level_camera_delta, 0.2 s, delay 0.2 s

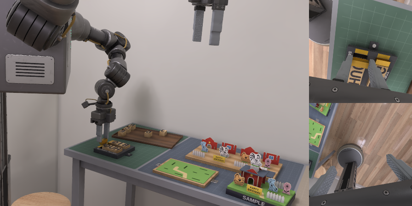R 119 29 820, 0 100 0, 19 0 -98, 110. L -181 490 1396, 0 100 0, 49 -1 87, 35. Base. Camera 548, 2 23 97, 100 -7 0

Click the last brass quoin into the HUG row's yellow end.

R500500500 L499511500500500500490 B500500500
